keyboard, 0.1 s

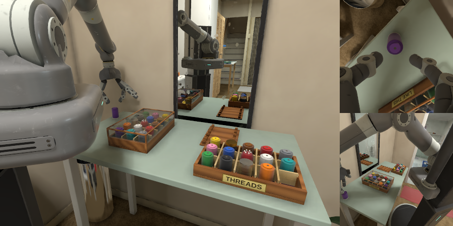R -314 264 1025, 4 100 1, 94 -4 35, 45, tips 0 -36 176, 30 125 157, 0 33 178, -30 118 163. Base. Camera 375, 0 32 95, 100 1 0

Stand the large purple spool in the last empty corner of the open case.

-
